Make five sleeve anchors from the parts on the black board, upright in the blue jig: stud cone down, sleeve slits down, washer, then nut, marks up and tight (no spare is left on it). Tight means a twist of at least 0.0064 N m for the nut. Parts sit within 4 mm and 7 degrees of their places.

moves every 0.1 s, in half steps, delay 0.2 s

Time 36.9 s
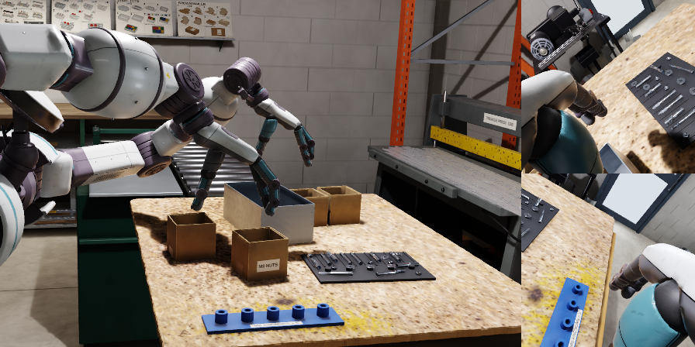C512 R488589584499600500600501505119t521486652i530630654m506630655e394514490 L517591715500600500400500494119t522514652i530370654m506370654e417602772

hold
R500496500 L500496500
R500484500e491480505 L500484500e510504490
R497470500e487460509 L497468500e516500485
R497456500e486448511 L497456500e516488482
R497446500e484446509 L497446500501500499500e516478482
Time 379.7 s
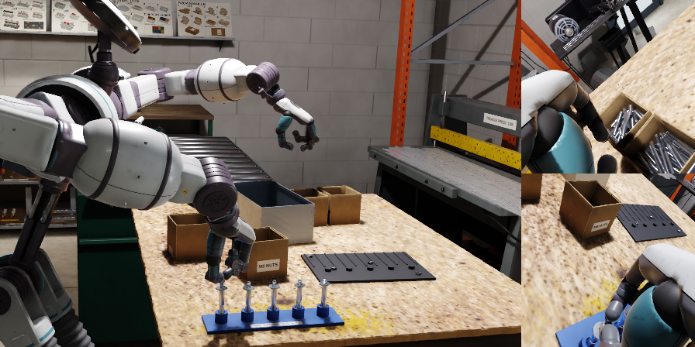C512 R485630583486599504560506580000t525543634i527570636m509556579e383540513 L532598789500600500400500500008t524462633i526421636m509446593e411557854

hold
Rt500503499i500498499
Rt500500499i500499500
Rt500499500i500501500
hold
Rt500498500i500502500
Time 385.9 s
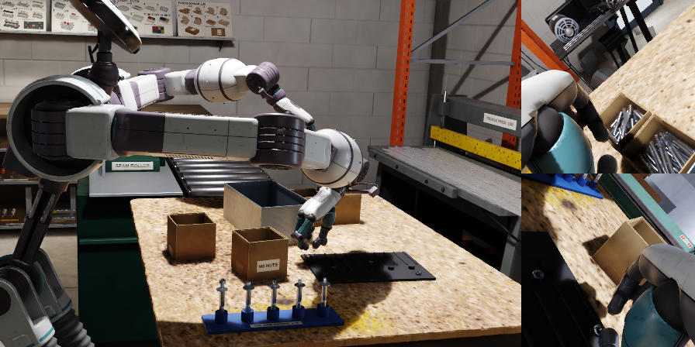C512 R536648688483599500427488433008t524538633i526579635m509554593e510563620 L532598789500600500400500500008t524462633i526421636m509446593e411557854

R500508500
hold
R500502500
hold
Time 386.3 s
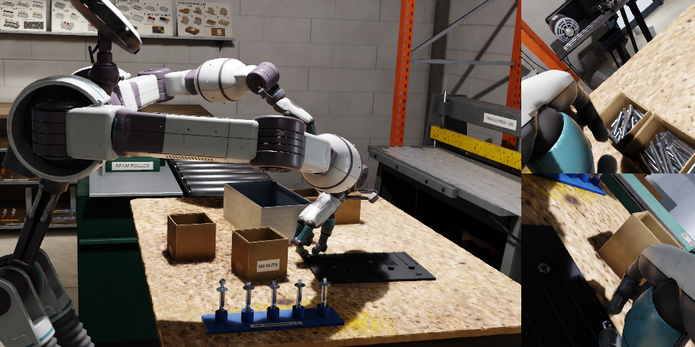C512 R536651688483599500427487433008t524538633i526579635m509554593e510564621 L532597789500600500400500500008t524462633i526421636m509446593e411557855

hold
Rt500501500i500499500
Rt499504500i500496500
hold
Ri500496500
Rt500502500i500496500
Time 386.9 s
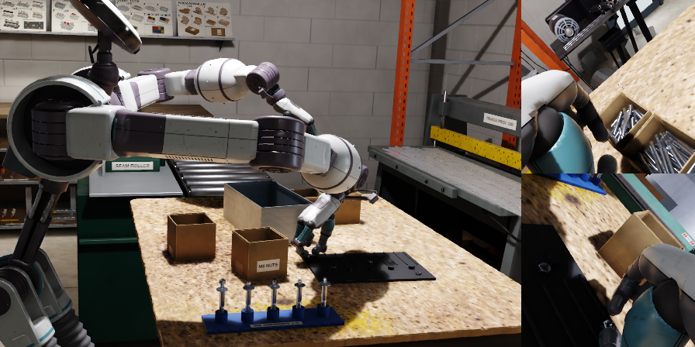C512 R536651688483599500427488433005t524540633i526577635m509554593e510564621 L532598789500600500400500500008t524462633i526421636m509446593e411557854

Rt500502500i500496500
Rt501503500i501495500
Rt500503500i500495500
Rt500499500i500500501
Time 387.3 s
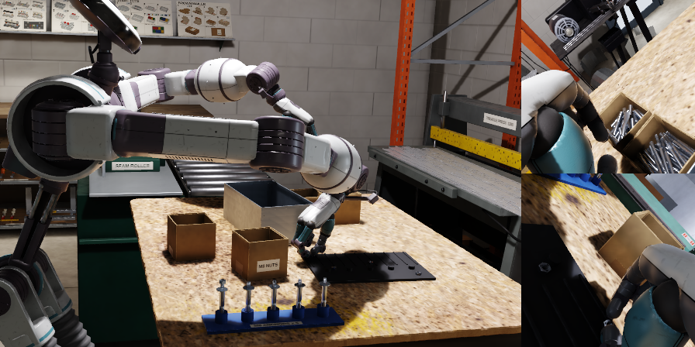C512 R536651688483599500427488433000t524543633i527572635m509554593e510564621 L532598789500600500400500500008t524462633i526421636m509446593e411557854

Rt500501499i500499499m500500499
R500502500t501504498i501497498m500499496
R500502500i501497498
R500502500i501496498m500500496
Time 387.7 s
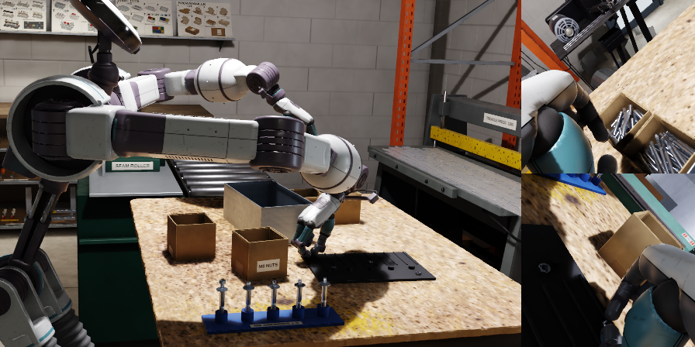C512 R536651688483599500427488433000t524543633i527571636m509554593e510564621 L532598789500600500400500500008t524462633i526421636m509446593e411557854

Rm500500496
R500504500m500500496
Rm500500496
R500502500
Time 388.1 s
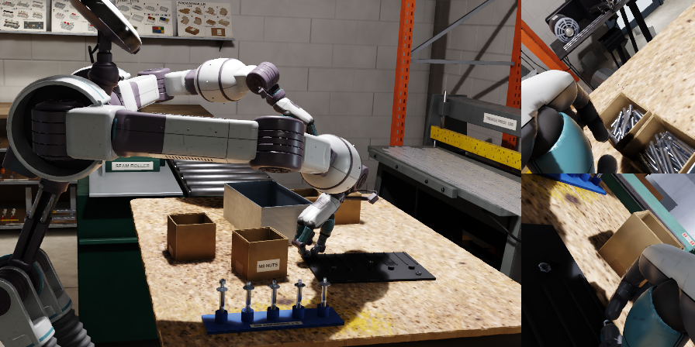C512 R536651688483599500427488433000t524543633i527571635m509553587e510564621 L532598789500600500400500500008t524462633i526421636m509446593e411557854

Rm500500496
hold
Rm500501497
hold
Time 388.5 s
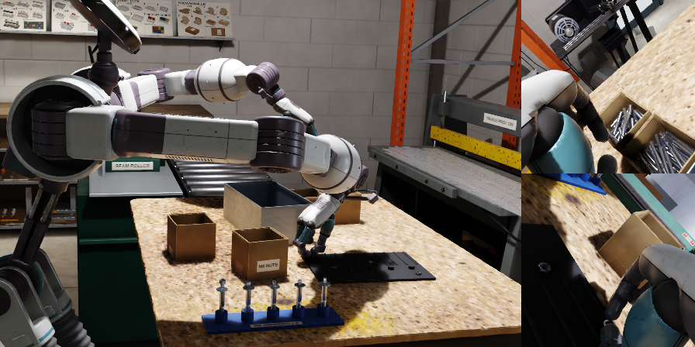C512 R536651688483599500427488433000t524543633i527571635m509553582e510564621 L532598789500600500400500500008t524462633i526421636m509446593e411557854

R500500500
R500496500m500501498
R500492500
R500486500
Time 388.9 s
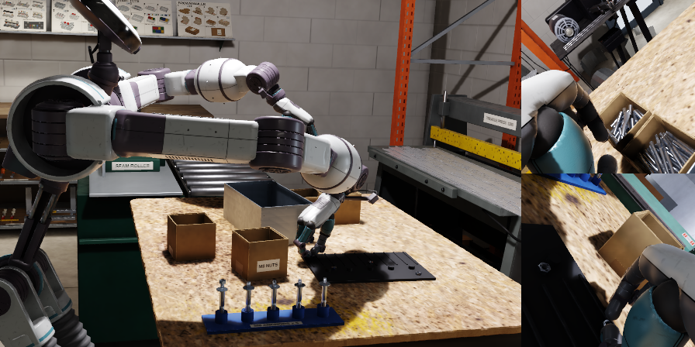C512 R536651688483599500427488433000t524543633i527571635m509555580e510564621 L532598789500600500400500500008t524462633i526421636m509446593e411557854

R500478500
R500462497500502500500
R497446491e498466483
R491424476501508499500e494450459
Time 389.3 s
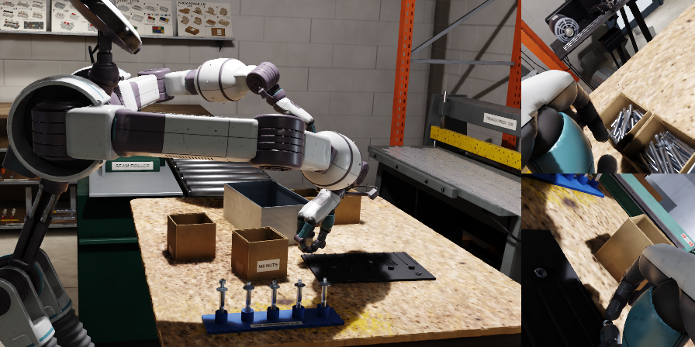C512 R536646688483599500427488433000t524543633i527571635m509555578e510562619 L532598789500600500400500500008t524462633i526421636m509446593e411557854

R484408457500516497500e488424440
R478404436499526496500e480410423
R474412423497534497500e470420407
R469442408497544497500e463452384
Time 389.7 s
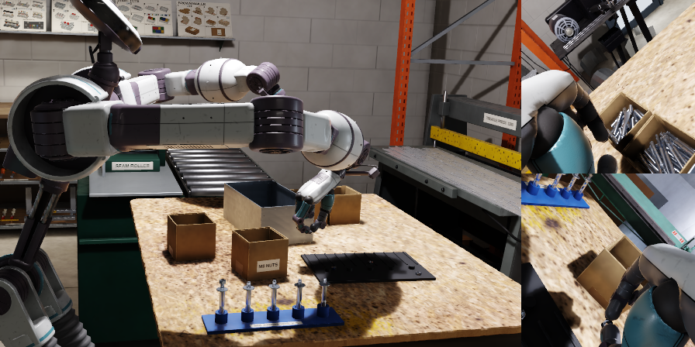C512 R533628680486599502419490442000t524543633i527571635m509555578e508547608 L532598790500600500400500500008t524462633i526421636m509446593e411557854

R465470398496554496500e453474368
R464492394495560494500e446486367
R465496396495562494500e438490369
R464500400493560496500e432500375
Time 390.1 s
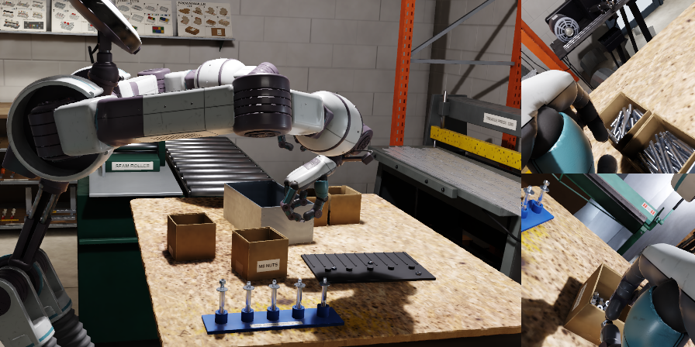C512 R526620660493600502403493475000t524543633i527571635m509555578e498539582 L532598789500600500400500500008t524462633i526421636m509446593e411557855

R464500400493560496500e425514376
R464500400492560497500e416510381
R464504400492562500500e410506390
R466500400493560498500e403502396
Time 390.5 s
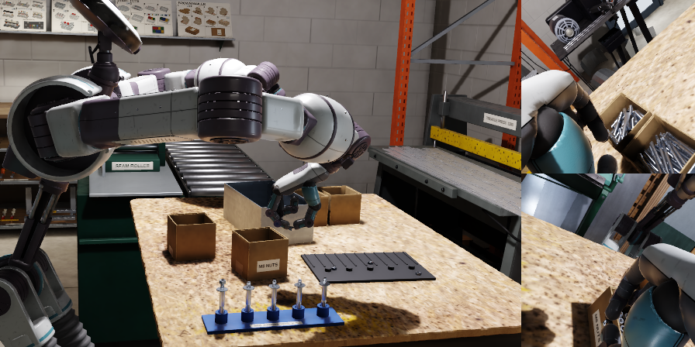C512 R519620639497600498402498519000t524543633i527571635m509555578e482540556 L532598789500600500400500500008t524462633i526421636m509446593e411557855

R466502400490560498500e397506402
R466500403489560500500e394510410
R466500403490560501500e395518420
R468500401491558503500e388518424
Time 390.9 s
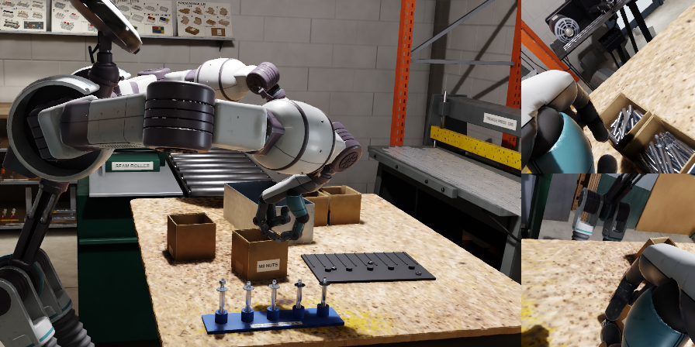C512 R511620618497600492420502560000t524543633i527571635m509555578e460541535 L532598789500600500400500500008t524462633i526421636m509446593e411557854

R466504403490558504500
R472496409489558502500
R473506416490556504500
R481516439493546504500
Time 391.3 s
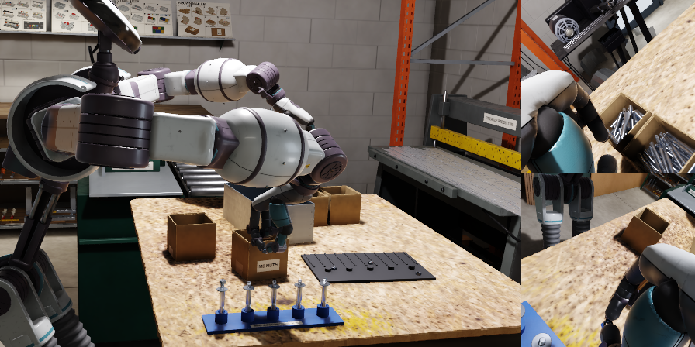C512 R504620597491599487452507588000t524543633i527571635m509555578e437546521 L532597789501600500400501500008t524462633i526421636m509446593e411557855

R488528461494534503500
R496538481496518501500e478510491
R500538494e496504498
R501522501e503502500
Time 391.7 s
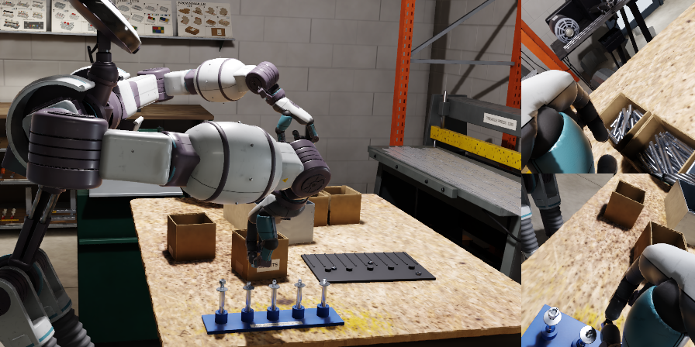C512 R501625588485598487477510597000t524543633i527571635m509555578e425551516 L532597789500600500400500500008t524462633i526421636m509446593e411557854

R500508500500500500500
hold
R500498500
hold
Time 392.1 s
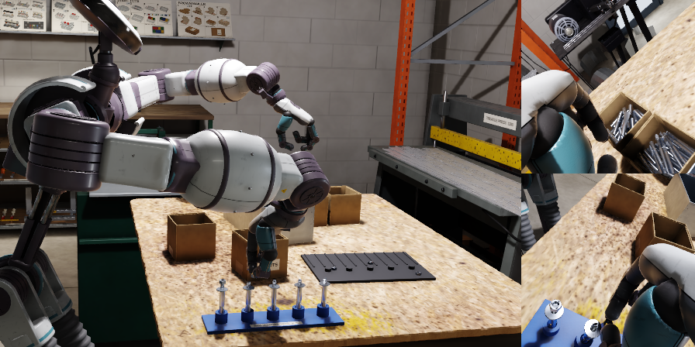C512 R501628588485598486477510597000t524543633i527571635m509555578e426552516 L532597789500600500400500500008t524462633i526421636m509446593e411558855

hold
hold
hold
R500500500
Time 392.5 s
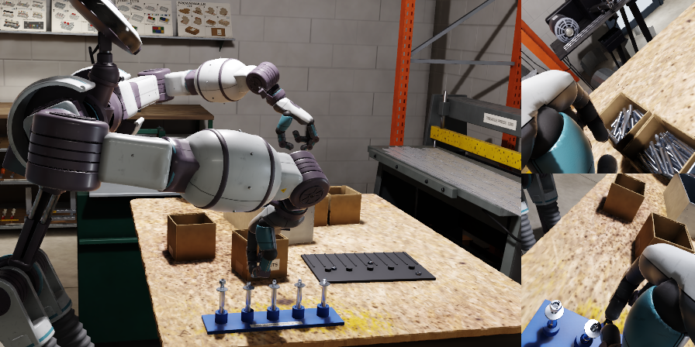C512 R501628588485598486477510597000t524543633i527571635m509555578e426552516 L532598789500600500400500500008t524462633i526421636m509446593e411557854

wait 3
R496502498501502499500
R492502497
R489502497
R490502498
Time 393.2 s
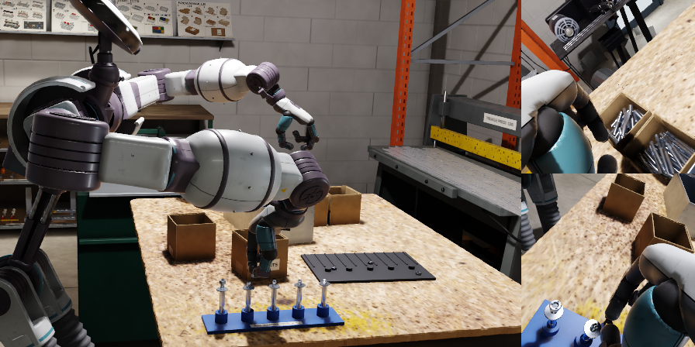C512 R501628588485598487478510597000t524543633i527571635m509555578e424552516 L532598789500600500400500500008t524462633i526421636m509446593e411557855

R493504498
R496504498
R496504498
R497504500
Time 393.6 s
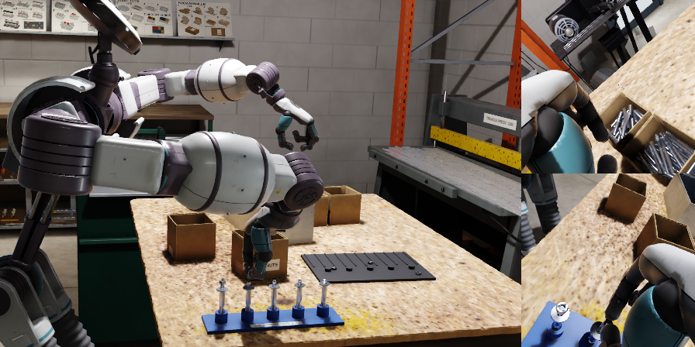C512 R499629587485598487478509597000t524543633i527571635m509555578e423553515 L532597789500600500400500500008t524462633i526421636m509446593e411557854

R499504499
R500504500
R500506500
hold
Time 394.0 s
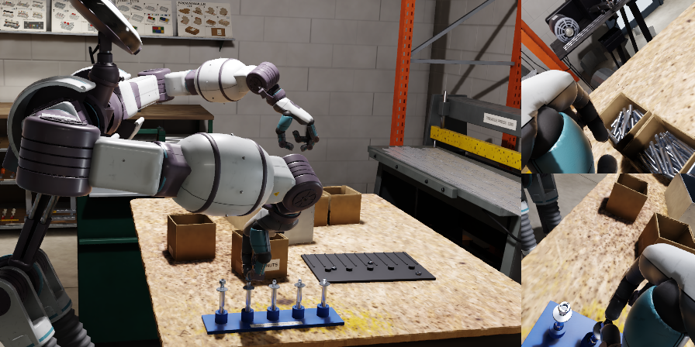C512 R498630587485598487478509597000t524543633i527571635m509555578e422553515 L532598789500600500400500500008t524462633i526421636m509446593e411557854

R500504500t501505498i500496499m500501500
R500504500
R500500500
hold
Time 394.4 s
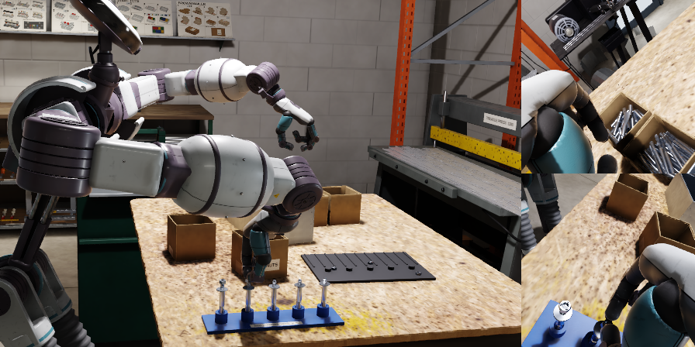C512 R498630587485598487478509597000t524543633i527570636m509556578e422554515 L532598789500600500400500500008t524462633i526421636m509446593e411557854

hold
hold
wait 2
R500500500500516500500
R500500497500532500500
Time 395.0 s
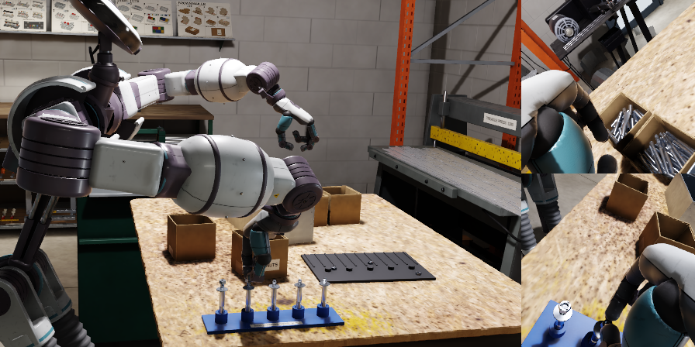C512 R498630587485598487478509597000t524543633i527570636m509556578e422554515 L532598789500600500400500500008t524462633i526421636m509446593e411557854

R499500496500538500500
R500500497501538499500
R500500497501540499500
R502502496500540500500
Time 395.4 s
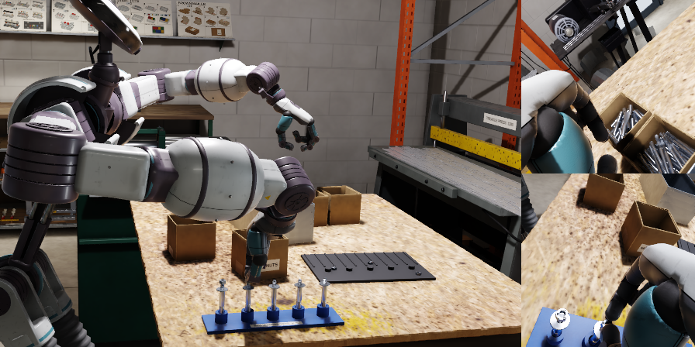C512 R498630587482598491503510600000t524543633i527570636m509556578e415557513 L532597789500600500400500500008t524462633i526421636m509446593e411557854

R500502497500538500500
R500500497501536499500
R499500499501524499500
hold
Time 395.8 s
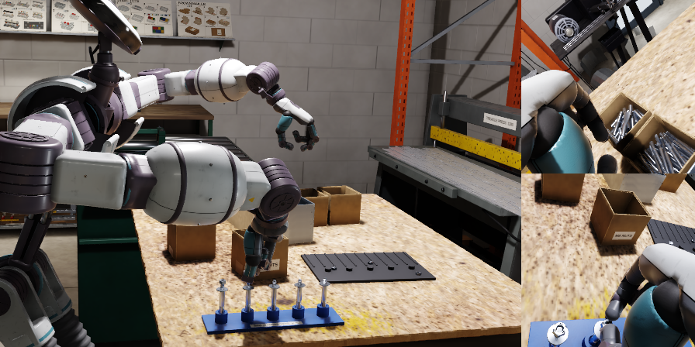C512 R498630587480598497531510595000t524543633i527570636m509556578e407561512 L532598789500600500400500500008t524462633i526421636m509446593e411557855

hold
hold
R503496500
R501492499
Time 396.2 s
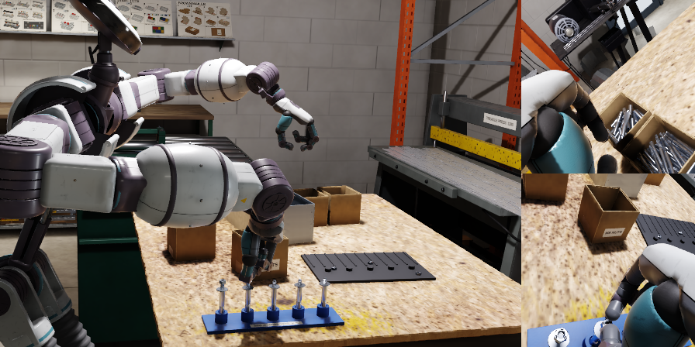C512 R498630587480598498534509593000t524543633i527570636m509556578e405561511 L532598789500600500400500500008t524462633i526421636m509446593e411557854

R500490500
R499492501
hold
R500498500
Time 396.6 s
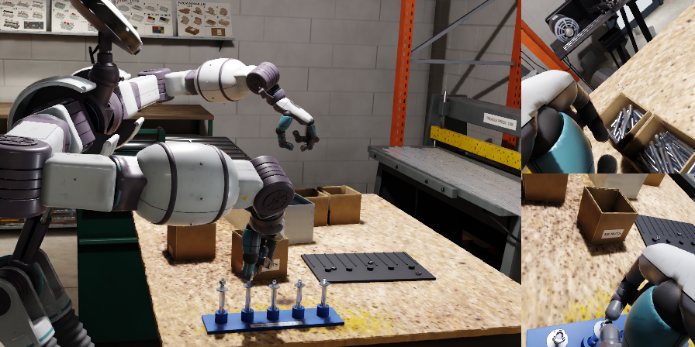C512 R498629587480598498534509593000t524543633i527570636m509556578e405561511 L532597789500600500400500500008t524462633i526421636m509446593e411557854

hold
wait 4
R499500499
hold
hold
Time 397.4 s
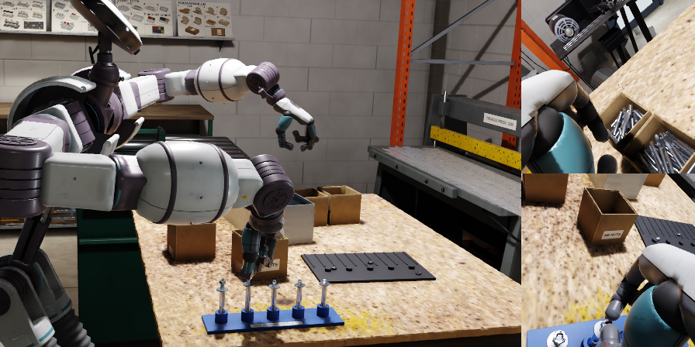C512 R498628587480598498534509593000t524543633i527570636m509556578e405561511 L532598789500600500400500500008t524462633i526421636m509446593e411557854

hold
R500504500
R500508500
R500508500
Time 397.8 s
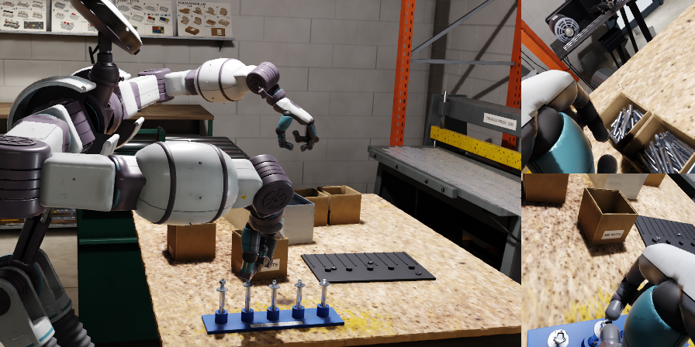C512 R498629587480598498534509593000t524543633i527570636m509556578e405561511 L532598789500600500400500500008t524462633i526421636m509446593e411557854

R500506500
hold
hold
hold
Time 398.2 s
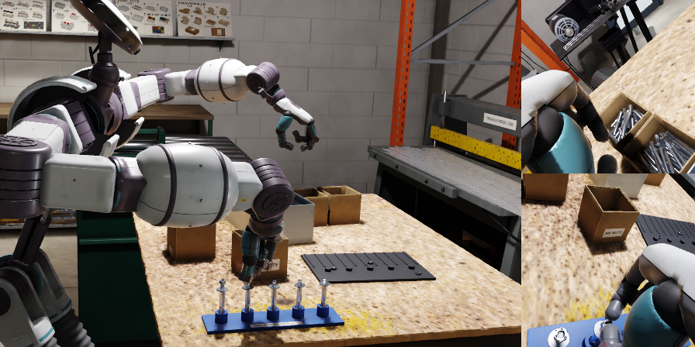C512 R498630587480598498534509593000t524543633i527570636m509556578e405561511 L532598789500600500400500500008t524462633i526421636m509446593e411557854

Rt500502499i501498499
Rt500500499i500499500
Rt500499500i500501500
Rt500499500
Rt500498500i500502500
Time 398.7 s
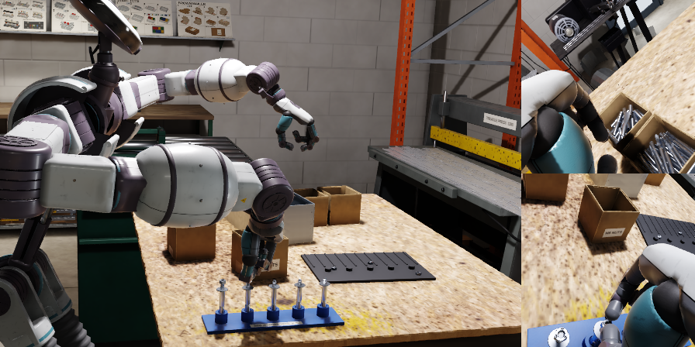C512 R498630587480598498534509593000t524543633i527570636m509556578e405561511 L532598789500600500400500500008t524462633i526421636m509446593e411557854

Rt500496500i499505499m500499505
Rt500494500i499508499m500499507
Rt500496500m500500507
Rt500499500i500503500m500500507
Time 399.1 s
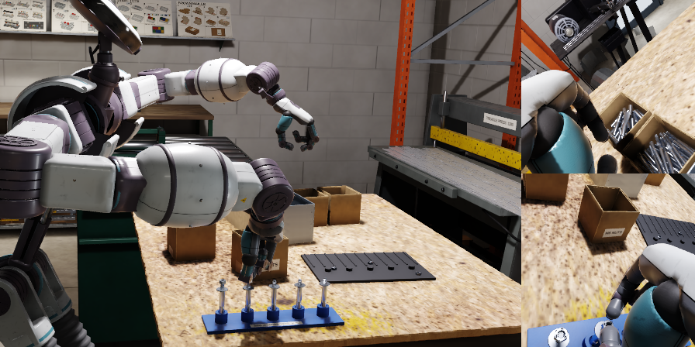C512 R498630587480598498534509593005t524540633i527574636m509555581e405561511 L532598789500600500400500500008t524462633i526421636m509446593e411557854

Rm500500506
Rm500499506
R500498500
R500496500
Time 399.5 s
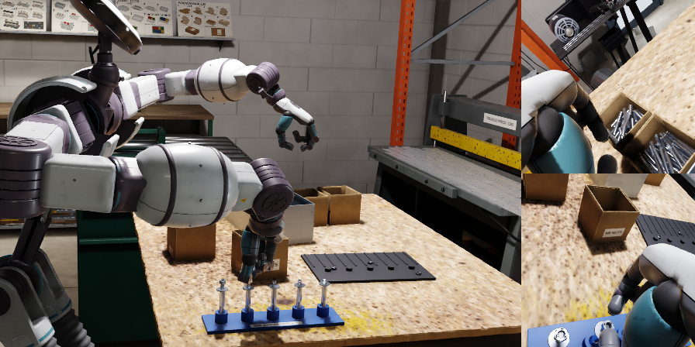C512 R498630587480598498534509593009t524538633i526579635m509555591e405561511 L532598789500600500400500500008t524462633i526421636m509446593e411557854

R500494500
R500480500
R500458500
R508450512500490497500
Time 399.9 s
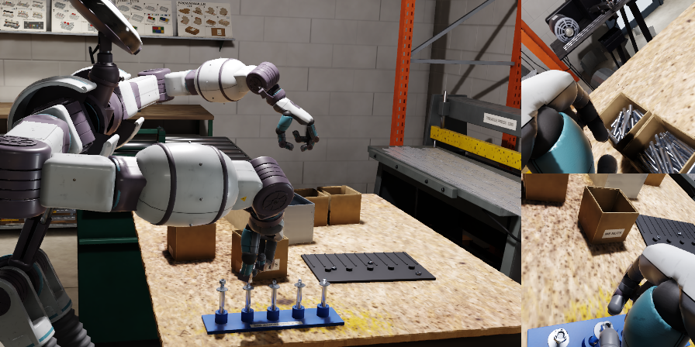C512 R498629587480598498534509593008t524538633i526579635m509554593e405561511 L532598789500600500400500500008t524462633i526421636m509446593e411557854

R522458535500470494500e558466509
R541474561500458494500e600446519
R558488585502458496500e625438534
R568500601502462496500e636444545
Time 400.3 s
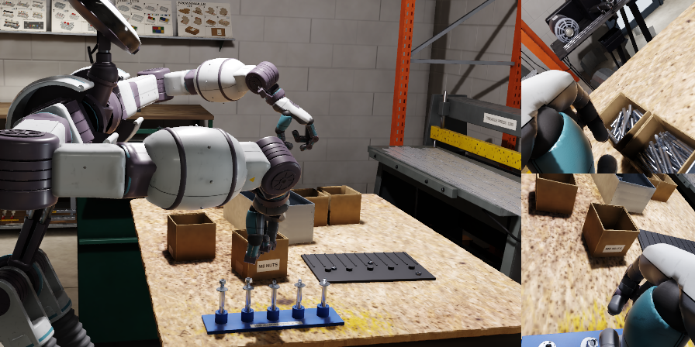C512 R501620591484599495521508597008t524538633i526579635m509554593e409558512 L531597789501600500400501500008t524462633i526421636m509446593e411557854

R569500605502466496500e634450555
R566500603500468494500e631462564
R568500601502468493500e622468569
R566502603503468494500e616476574
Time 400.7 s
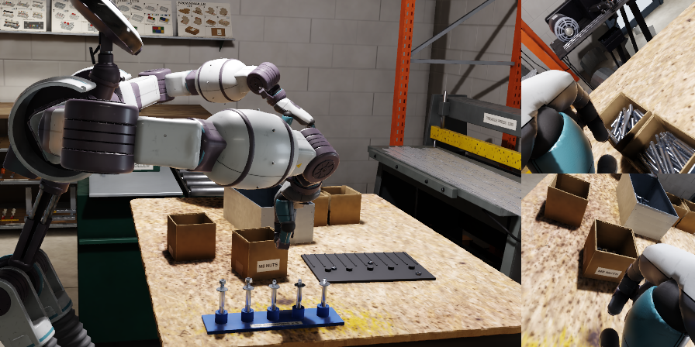C512 R515619611488599492494507600008t524538633i526579635m509554593e437546521 L532598790500600500400500500008t524462633i526421636m509446593e411558854

R569498603506468495500e612482581
R569506603504468496500e609496587
R569500603503468494500e602502591
R568498601503468494500e595500598
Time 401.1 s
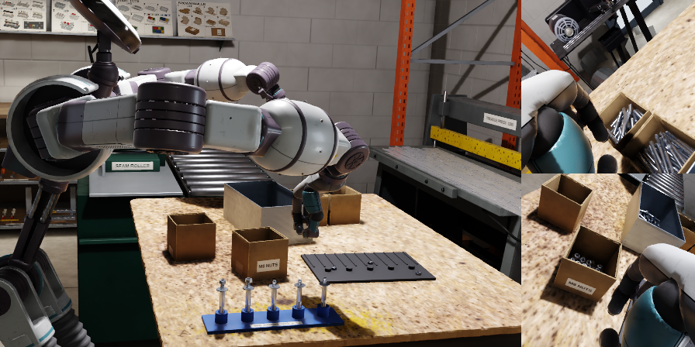C512 R532620636494600493468505595008t524538633i526579635m509554593e469541542 L532598789500600500400500500008t524462633i526421636m509446593e411558854

R566506600503468494500e592512603
R563520597506466495500e584522605
R557548587504466496500e575538600
R547562568504470496500e557536587
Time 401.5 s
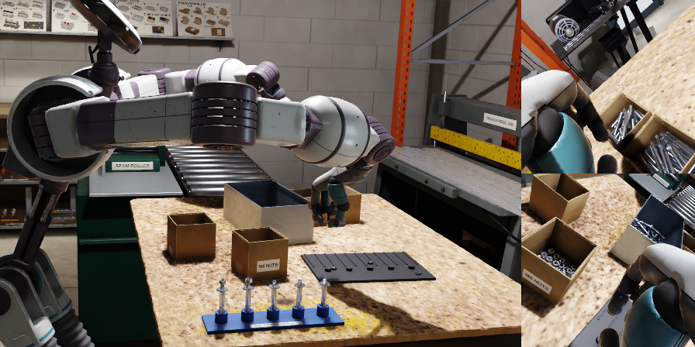C512 R546621657498600495446504584008t524538633i526579635m509554593e489543564 L532598789500600500400500500008t524462633i526421636m509446593e411558854

R531572545503478497500
R516566523502486496500
R505554506
R501532499
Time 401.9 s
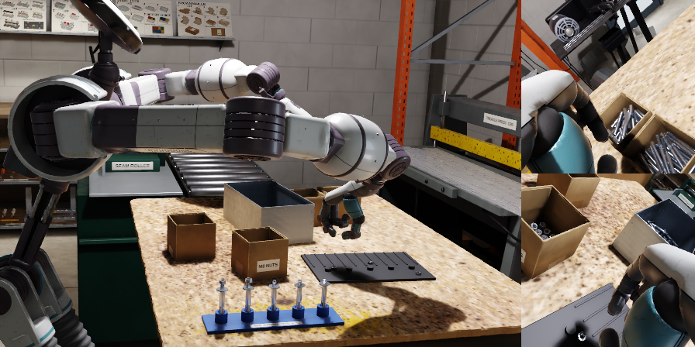C512 R554635668500600497432502573008t524538633i526579635m509554593e498552578 L532598790500600500400500500008t524462633i526421636m509446593e411557854

hold
R499504499
hold
hold
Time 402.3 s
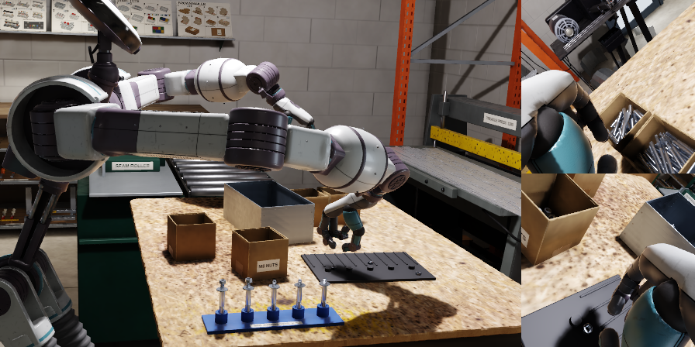C512 R554639668502600497432503573008t524538633i526579635m509554593e499555579 L532597789500600500400500500008t524462633i526421636m509446593e411557854

R496512498500504500500e499498496
R490524498500506500500e497504491
R487534498500508500500e496510490
R489536497500508500500
